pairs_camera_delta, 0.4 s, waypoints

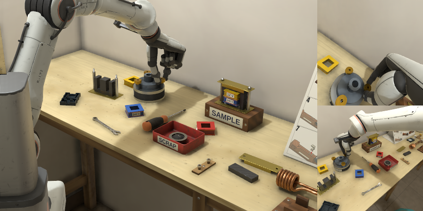R 12 -100 1858, 0 90 44, 66 -33 67, 8, tips 19 45 176, 23 86 178, 9 64 89, -14 60 79, -31 60 72. Base. Camera 799, 1 -90 -43

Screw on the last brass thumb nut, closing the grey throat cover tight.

position x=+0 y=+0 z=+0 rotation rx=-0.1 ry=-1.9 rz=-0.9 grip=-8 thumb thumb_x=+3 thumb_y=+7 thumb_z=-2 index index_x=+1 index_y=-6 index_z=-2 middle middle_x=+0 middle_y=+0 middle_z=+0 ring ring_x=+0 ring_y=+0 ring_z=+0 little little_x=+1 little_y=+0 little_z=+0 | base forward=+0 left=+0 turn_left=+0.0
